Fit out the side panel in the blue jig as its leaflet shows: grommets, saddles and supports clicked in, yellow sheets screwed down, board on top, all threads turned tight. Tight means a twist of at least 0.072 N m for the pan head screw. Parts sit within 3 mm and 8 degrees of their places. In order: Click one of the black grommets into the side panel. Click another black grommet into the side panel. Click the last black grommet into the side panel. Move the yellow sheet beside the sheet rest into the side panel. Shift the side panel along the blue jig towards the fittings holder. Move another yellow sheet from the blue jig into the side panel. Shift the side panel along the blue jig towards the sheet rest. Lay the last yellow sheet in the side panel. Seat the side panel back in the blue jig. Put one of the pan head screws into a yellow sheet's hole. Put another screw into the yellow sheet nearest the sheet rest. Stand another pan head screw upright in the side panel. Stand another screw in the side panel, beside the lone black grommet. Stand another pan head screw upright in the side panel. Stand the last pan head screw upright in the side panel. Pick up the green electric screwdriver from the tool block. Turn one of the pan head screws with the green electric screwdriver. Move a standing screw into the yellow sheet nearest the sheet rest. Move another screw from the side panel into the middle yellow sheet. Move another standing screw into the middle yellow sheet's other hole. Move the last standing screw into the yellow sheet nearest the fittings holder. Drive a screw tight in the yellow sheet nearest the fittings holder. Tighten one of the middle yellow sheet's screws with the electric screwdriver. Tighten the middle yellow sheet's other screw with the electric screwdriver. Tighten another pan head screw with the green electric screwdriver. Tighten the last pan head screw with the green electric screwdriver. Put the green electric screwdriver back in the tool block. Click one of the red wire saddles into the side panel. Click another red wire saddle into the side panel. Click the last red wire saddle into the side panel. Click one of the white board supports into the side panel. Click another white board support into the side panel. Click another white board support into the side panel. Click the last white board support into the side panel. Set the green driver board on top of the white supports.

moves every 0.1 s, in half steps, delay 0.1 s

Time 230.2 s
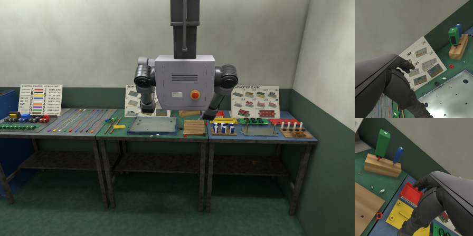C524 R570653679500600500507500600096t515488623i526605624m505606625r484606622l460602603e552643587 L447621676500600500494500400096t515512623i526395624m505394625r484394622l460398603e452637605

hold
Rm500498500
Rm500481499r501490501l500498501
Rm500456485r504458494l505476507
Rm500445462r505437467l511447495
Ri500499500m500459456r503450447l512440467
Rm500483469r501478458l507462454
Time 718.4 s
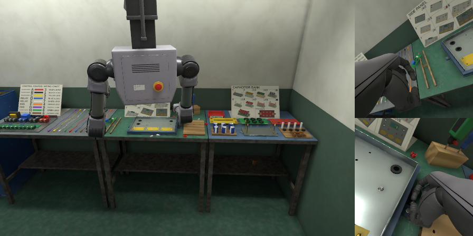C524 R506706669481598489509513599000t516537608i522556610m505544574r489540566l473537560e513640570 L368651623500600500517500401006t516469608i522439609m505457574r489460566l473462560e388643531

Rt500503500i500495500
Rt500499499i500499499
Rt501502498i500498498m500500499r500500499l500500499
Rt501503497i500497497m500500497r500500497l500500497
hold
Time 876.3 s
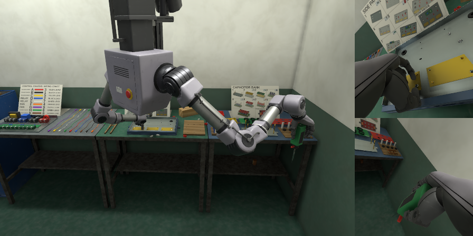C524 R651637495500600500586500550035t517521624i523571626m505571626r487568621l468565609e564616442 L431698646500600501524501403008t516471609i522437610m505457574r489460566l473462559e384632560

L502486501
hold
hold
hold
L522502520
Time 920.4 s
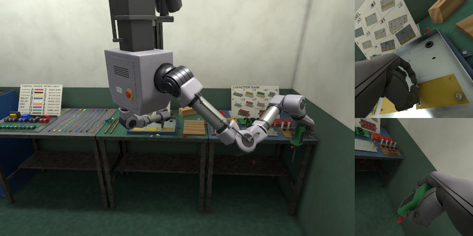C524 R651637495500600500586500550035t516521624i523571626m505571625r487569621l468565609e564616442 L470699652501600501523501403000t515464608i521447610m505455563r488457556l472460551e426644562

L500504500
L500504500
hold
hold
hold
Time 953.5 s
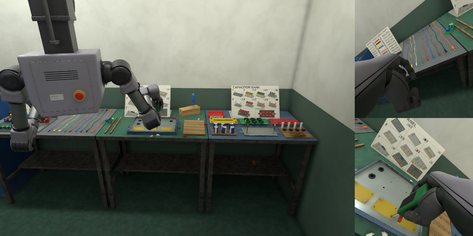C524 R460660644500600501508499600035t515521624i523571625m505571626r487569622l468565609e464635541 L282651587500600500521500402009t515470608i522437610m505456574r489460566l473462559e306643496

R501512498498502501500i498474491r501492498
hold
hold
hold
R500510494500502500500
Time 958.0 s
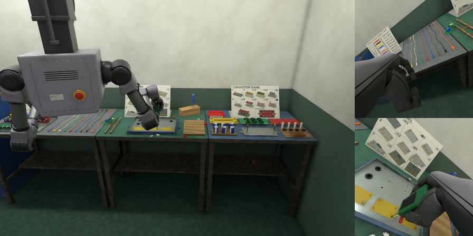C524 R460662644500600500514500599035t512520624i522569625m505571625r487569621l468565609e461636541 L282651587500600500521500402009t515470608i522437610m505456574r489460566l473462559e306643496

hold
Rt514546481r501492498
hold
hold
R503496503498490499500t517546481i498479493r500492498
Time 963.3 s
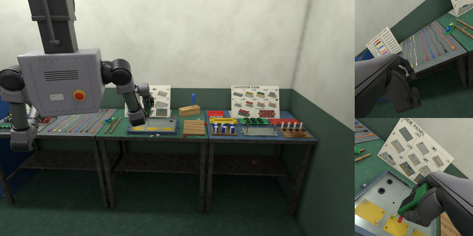C524 R441660654500600500507500600035t515521625i523571626m505571625r487569621l468565609e442635552 L282651587500600500521500402009t515470608i522437610m505456574r489460566l473462559e306643496

R500512492500502500500t505544481i498474491
hold
hold
R499510496
R499510496498502499500
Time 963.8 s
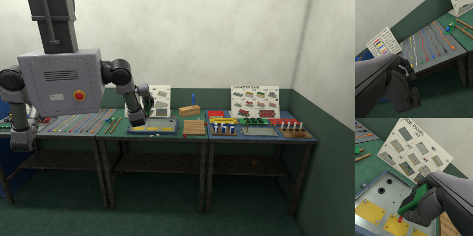C524 R441661653500600501508499600035t515521624i523571625m505571625r487569621l468565609e442636551 L282651587500600500521500402009t515470608i522437610m505456574r489460566l473462559e306643496

hold
R499512498
hold
hold
hold
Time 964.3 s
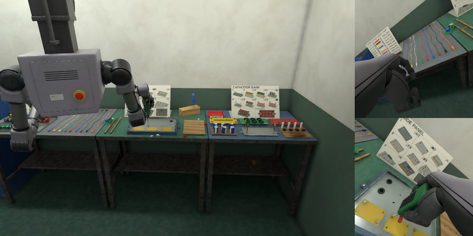C524 R441661654500600501509499600035t515521624i523571625m505571625r487569621l468565609e442636551 L282651587500600500521500402009t515470608i522437610m505456574r489460566l473462559e306643496

R499510496498502499500
hold
hold
R501512496
hold
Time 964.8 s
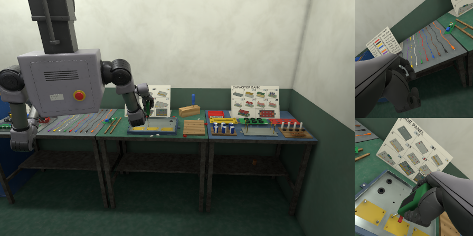C524 R441661654500600501510499600035t515521624i523571625m505571625r487569621l468565609e441636551 L282651587500600500521500402009t515470608i522437610m505456574r489460566l473462559e306643496

R503510497498502501500
Rt506545481r500496499
hold
R501512496
R500512494500502500500
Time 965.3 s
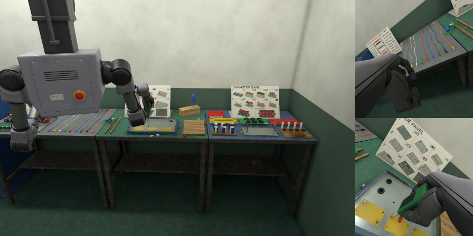C524 R441661654499600500510500599035t516521625i523571625m505571625r487569621l468565609e442635551 L283651587500600500521500402009t515470608i522437610m505456574r489460566l473462559e306643496

hold
R499512496498502499500
hold
hold
hold
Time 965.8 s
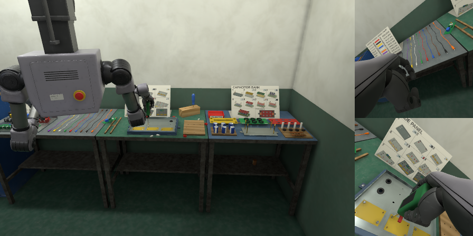C524 R441661654500600501512499599035t516521625i523571625m505571625r487569621l468565609e441636551 L282651587500600500521500402009t515470608i522437610m505456574r489460566l473462559e306643496

hold
R499510496498502499500
hold
R501512496
R501512496
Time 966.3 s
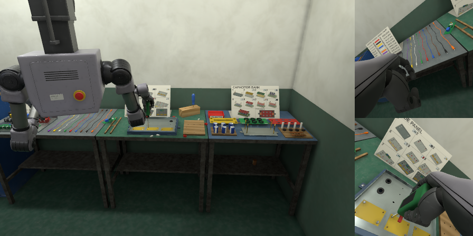C524 R441661654500600501512499599035t516521625i523571625m505571625r487569621l468565609e441636551 L282651587500600500521500402009t515470608i522437610m505456574r489460566l473462559e306643496

hold
R499512496498502499500
hold
hold
hold
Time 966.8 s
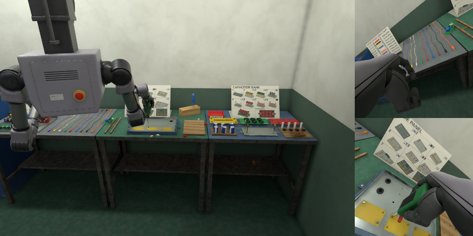C524 R441661654500600500513499599035t516521625i523571625m505571625r487569621l468565609e440636551 L282651587500600500521500402009t515470608i522437610m505456574r489460566l473462559e306643496

hold
R502512494499502502500
hold
R501512496498502499500
hold
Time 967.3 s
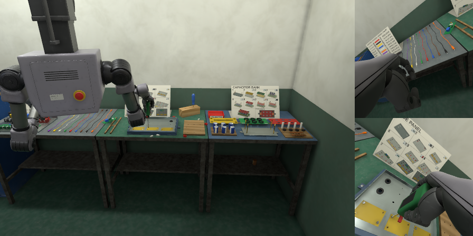C524 R441661654499600501514499599035t516521625i523571625m505571625r487569621l468565609e441636551 L283651587500600500521500402009t515470608i522437610m505456574r489460566l473462559e306643496

hold
hold
R501498498500500500500t510545480m500483494
hold
Rt514545481i498477492r500494499
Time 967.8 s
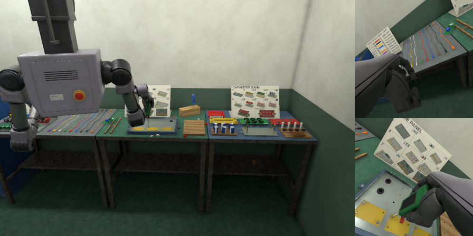C524 R441661653500600501513499599035t510521624i522569625m505573626r487572621l468565609e441636551 L282651587500600500521500402009t515470608i522437610m505456574r489460566l473462559e306643496

hold
Rt516546480
hold
hold
hold
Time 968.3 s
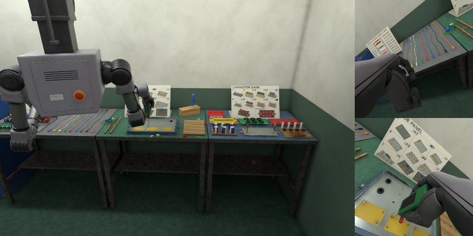C524 R442661653500600501512499599036t514520624i523570625m505572626r487570621l468565609e441636551 L282651587500600500521500402009t515470608i522437610m505456574r489460566l473462559e306643496

R498496499500488500500t509545480i498475491m500484494r500496499
R498492499500472500500
R500492500500466500500
R499492502500464500500
R501496498500464500500t502544481i498473491r500498500
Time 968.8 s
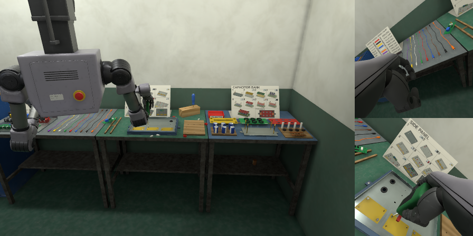C524 R441661653500600501495499600035t521521624i523572625m505570625r487566620l468565609e445635551 L282651587500600500521500402009t515470608i522437610m505456574r489460566l473462559e306643496

R504498499499464502500
R504498499499464502500
R502496501500466500500t501544481r500498500
R500498500500480500500
hold
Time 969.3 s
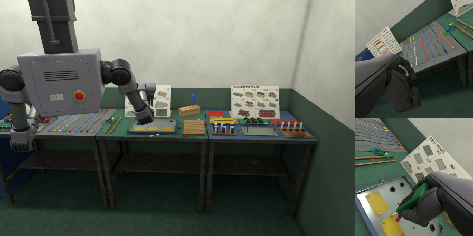C524 R442660653500600501462499592035t521521624i523572625m505570625r487566621l468565609e454633553 L282651587500600500521500402009t515470608i522437610m505456574r489460566l473462559e306643496

R500498500t501544481r500496499
hold
R499496502
R499486502
R498476499500502500500
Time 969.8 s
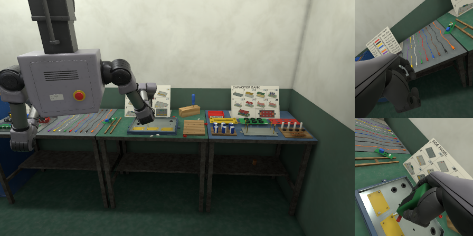C524 R441660653499600501459499591035t519521624i523572625m505571625r487567621l468565609e454632553 L282651587500600500521500402009t515470608i522437610m505456574r489460566l473462559e306643496

R487476495500512500500
R472486489500524500500t501544481
R458496487498530499500
R456500486498534499500
R457498484500536500500
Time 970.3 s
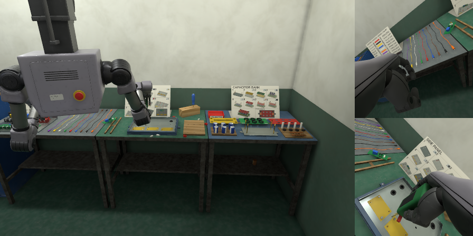C524 R437656651499600501471499596035t517521624i523571625m505571625r487568621l468565609e447635552 L282651587500600500521500402009t515470608i522437610m505456574r489460566l473462559e306643496

R457500483500536500500
R460502485498532499500
R464504488499526498500
R479502492501516498500
R495500497500504500500
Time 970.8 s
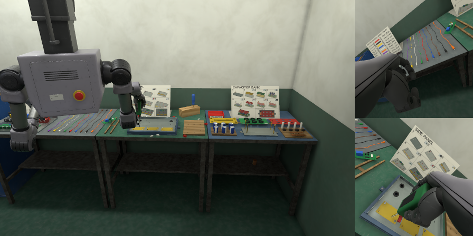C524 R425657647500600500505500600035t516521624i523571625m505572625r487568621l468565609e428637547 L282651587500600500521500402009t515470608i522437610m505456574r489460566l473462559e306643496

R504498501
hold
hold
hold
R510498501
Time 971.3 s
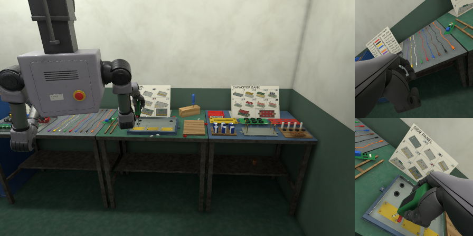C524 R424657646499600500507500600035t516521624i523571625m505572625r487568621l468565609e427638547 L282651587500600500521500402009t515470608i522437610m505456574r489460566l473462559e306643496

R518500501
R523500500
R523500500
R521500499
R516502500
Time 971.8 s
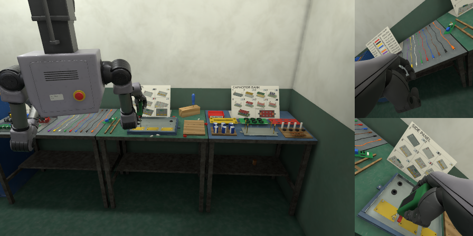C524 R429658646500600500507500600035t516521624i523571625m505572625r487568621l468565609e431638546 L282651587500600500521500402009t515470608i522437610m505456574r489460566l473462559e306643496

R508504500501500498500
R502506501
R500504500
hold
hold
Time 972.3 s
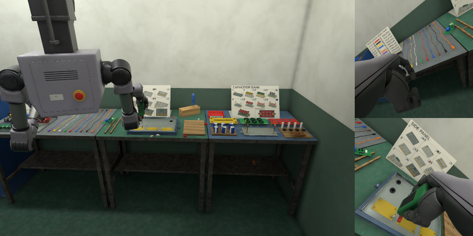C524 R431659646500600500507500600035t516521624i523571625m505572625r487568621l468565609e433638546 L282651587500600500521500402009t515470608i522437610m505456574r489460566l473462559e306643496

hold
hold
R500502500
R500508500
R501510498
R499510498
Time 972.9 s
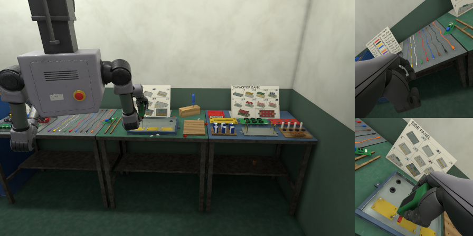C524 R431660646500600500507500600035t516521624i523571625m505572625r487568621l468565609e433638545 L282651587500600500521500402009t515470608i522437610m505456574r489460566l473462559e306643496

R499512496500502500500
R500512494
hold
R500510494
R501510496498502501500
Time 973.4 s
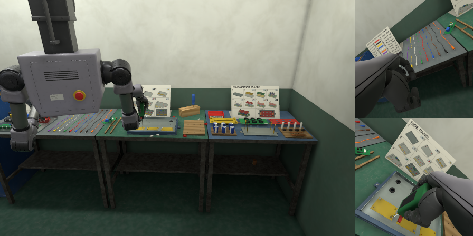C524 R431660646500600501508499600035t516521624i523571625m505572625r487569621l468565609e433639545 L282651587500600500521500402009t515470608i522437610m505456574r489460566l473462559e306643496

hold
hold
R499510496
hold
R497510495498502499500
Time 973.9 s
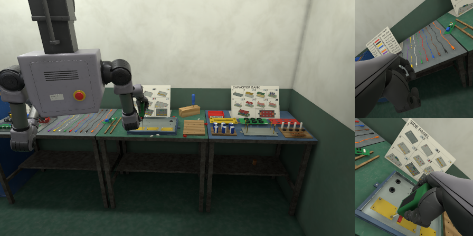C524 R432660646500600501508499600035t516521624i523571625m505572625r487569621l468565609e433639545 L282651587500600500521500402009t515470608i522437610m505456574r489460566l473462559e306643496

hold
R499512498
hold
R499510496
hold
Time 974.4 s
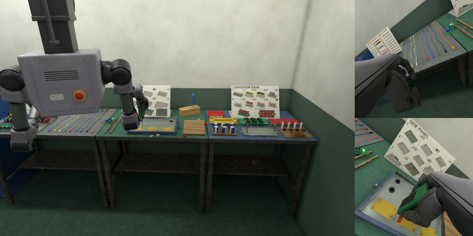C524 R432661646500600501509499600035t516521624i523571625m505572625r487569621l468565609e433639545 L283651587500600500521500402009t515470608i522437610m505456574r489460566l473462559e306643496

R497510497498502499500
hold
R499510496
hold
hold
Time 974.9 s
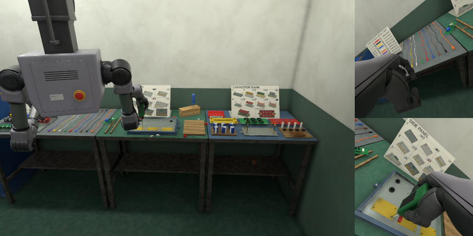C524 R431661646501600500510500599035t516521624i523571625m505572625r487569621l468565609e432639545 L282651587500600500521500402009t515470608i522437610m505456574r489460566l473462559e306643496

R502510494499502502500
hold
hold
hold
R499512498498502499500
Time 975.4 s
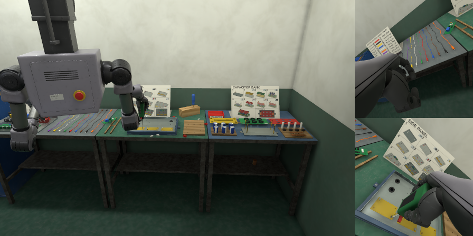C524 R432661646500600501511499599035t516521624i523571625m505572625r487569621l468565609e433639544 L282651587500600500521500402009t515470608i522437610m505456574r489460566l473462559e306643496

hold
hold
R499510496
hold
R499510496
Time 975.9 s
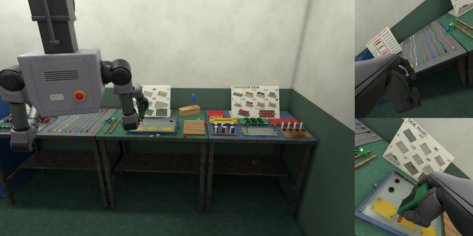C524 R432661646500600501512499599035t516521624i523571625m505572625r487569621l468565609e432639545 L282651587500600500521500402009t515470608i522437610m505456574r489460566l473462559e306643496

R499510496498502499500
hold
hold
R499510498
hold
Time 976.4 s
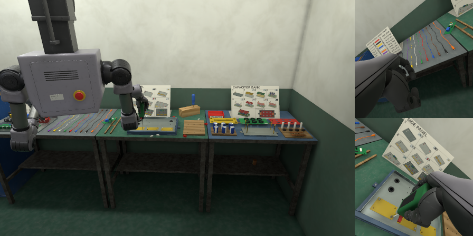C524 R431661646501600501513499599035t516521624i523571625m505572625r487569621l468565609e432639545 L282651587500600500521500402009t515470608i522437610m505456574r489460566l473462559e306643496

R501510498498502501500
R501510496
hold
hold
hold
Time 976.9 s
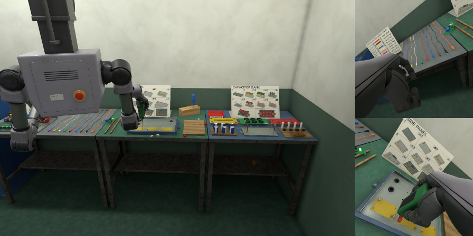C524 R432661646500600500514500599035t516521624i523571625m505572625r487569621l468565609e432639545 L282651587500600500521500402009t515470608i522437610m505456574r489460566l473462559e306643496

R500512494500502500500
hold
hold
hold
R499510496
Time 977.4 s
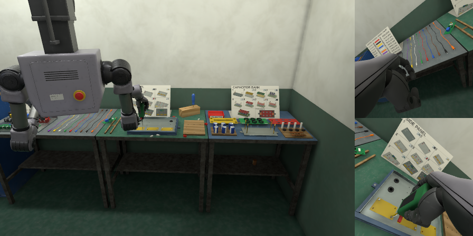C524 R432661646500600501514499599035t516521624i523571625m505572625r487569621l468565609e432639544 L282651587500600500521500402009t515470608i522437610m505456574r489460566l473462559e306643496

R497510495498502499500
hold
hold
R501510496
R502510499498502501500
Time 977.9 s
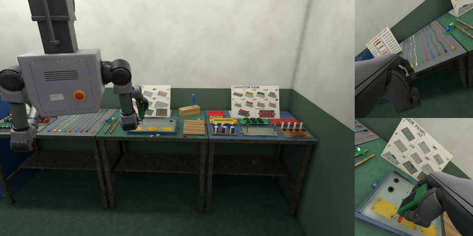C524 R431662646501600501515499599035t515521624i523571625m505572625r487569622l468565609e431639544 L282651587500600500521500402009t515470608i522437610m505456574r489460566l473462559e306643496

hold
hold
Rt508545482i498476492r501492498
R501498498500500500500
Rt513546481i498479493r501492498
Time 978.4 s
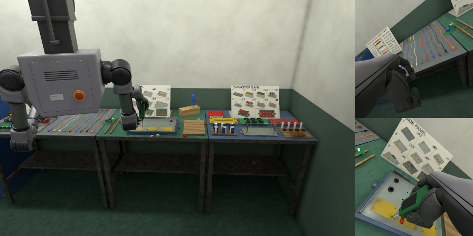C524 R431662646500600501515499599035t509520624i522568625m505572625r487571622l468565609e431639544 L282651587500600500521500402009t515470608i522437610m505456574r489460566l473462559e306643496

R502500501
Rt517547480
hold
R504500501498504499500t519547480
R504496501498492499500
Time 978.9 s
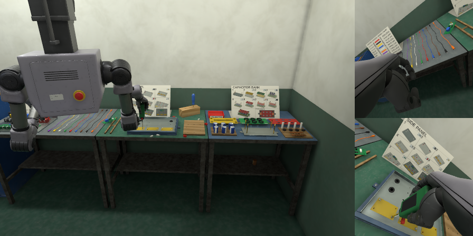C524 R431661646500600502513499599035t507519624i522567625m505572625r487571622l468565609e432639544 L282651587500600500521500402009t515470608i522437610m505456574r489460566l473462559e306643496

R501492502498478499500
R502492501500472500500t518548480
R501492502499468502500
R501492502499468502500
R499492502500468500500t509546480i498475492r500494498
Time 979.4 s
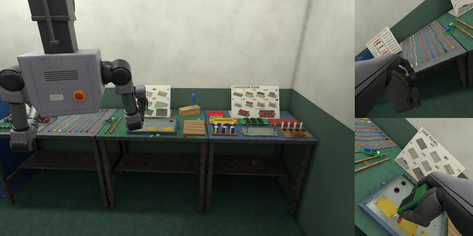C524 R432661645500600500487500599036t519520625i523571626m505571625r487567621l468565609e438639545 L282651587500600500521500402009t515470608i522437610m505456574r489460566l473462559e306643496

R499492502500466500500
R501492504499468502500t503544480i498472490r500496499
R500496500500478500500t500544481
R501500498500492500500
Rt499544481
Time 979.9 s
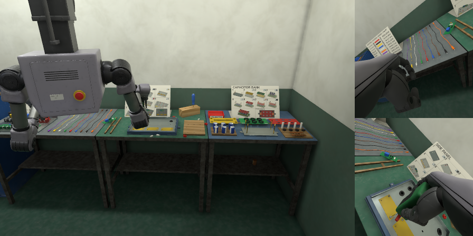C524 R432660646500600501461499592035t523521625i523572626m505570625r488565621l468565609e446637547 L283651587500600500521500402009t515470608i522437610m505456574r489460566l473462559e306643496

hold
Rt499544481r500497499
R500490500
R498480499t499544481
R487478503500506500500
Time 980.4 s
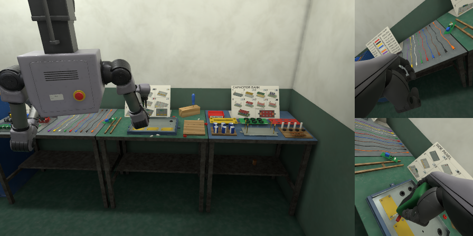C524 R431659645499600501461499592035t521521625i523572626m505570625r488566621l468565609e447637547 L282651587500600500521500402009t515470608i522437610m505456574r489460566l473462559e306643496

R471482507500512500500
R454490511498516499500
R445498512498520499500t500544481i498473491
R448502509500520500500
R455504507501518498500
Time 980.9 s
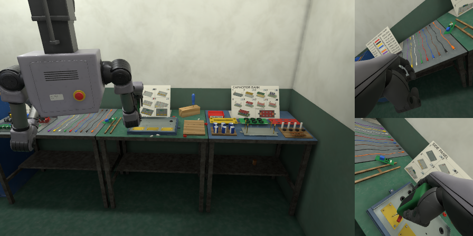C524 R421657648499600500474500597035t517521624i523571626m505571625r487567621l468565609e434637549 L282651587500600500521500402009t515470608i522437610m505456574r489460566l473462559e306643496

R472502505
R491498504500504500500
hold
R502500501
hold
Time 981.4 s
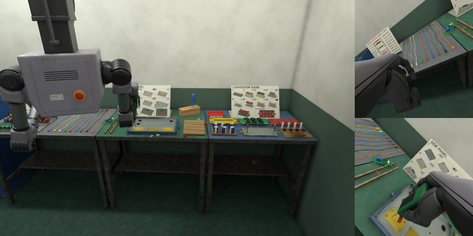C524 R416657648500600500481500598035t516521624i523571626m505571625r487568621l468565609e425636549 L283651587500600500521500402009t515470608i522437610m505456574r489460566l473462559e306643496

R496500509
R490500516501498498500
R486498521
R488498524
R490500522
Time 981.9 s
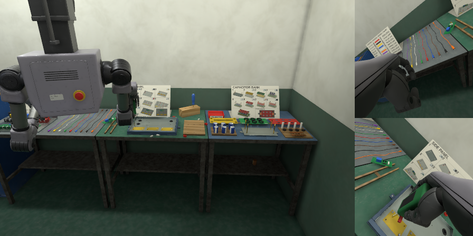C524 R414658651500600500480500598035t516521624i523571626m505571625r487568621l468565609e423635552 L282651587500600500521500402009t515470608i522437610m505456574r489460566l473462559e306643496

R491500518
R493502513
R496506507
hold
R502500501
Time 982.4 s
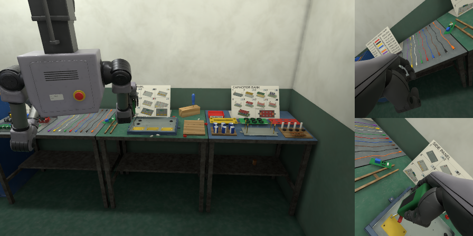C524 R412659656500600500480500598035t516521624i523571626m505571625r487568621l468565609e422633555 L282651587500600500521500402009t515470608i522437610m505456574r489460566l473462559e306643496

hold
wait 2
R500502500
R500508500
R500510500
R501510498
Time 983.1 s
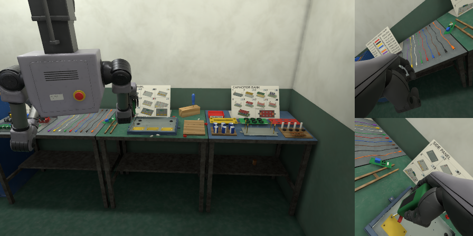C524 R413660656500600500480500598035t516521624i523571626m505571625r487568621l468565609e422633554 L282651587500600500521500402009t515470608i522437610m505456574r489460566l473462559e306643496

R499512496
R500510494500502500500
R500510492
hold
R502512494
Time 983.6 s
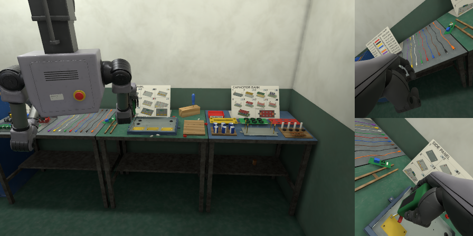C524 R413660655500600501481499598035t515521624i523571626m505571625r487568621l468565609e422633554 L282651587500600500521500402009t515470608i522437610m505456574r489460566l473462559e306643496

hold
R499512496498502499500
Rt505544481i498475491
hold
hold
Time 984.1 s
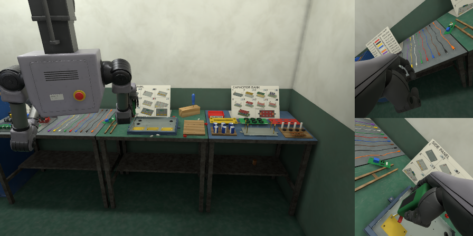C524 R413661655500600501482499598035t515521624i523571626m505571625r487568621l468565609e422633554 L282651587500600500521500402009t515470608i522437610m505456574r489460566l473462559e306643496

hold
R499512496498502499500
hold
hold
hold
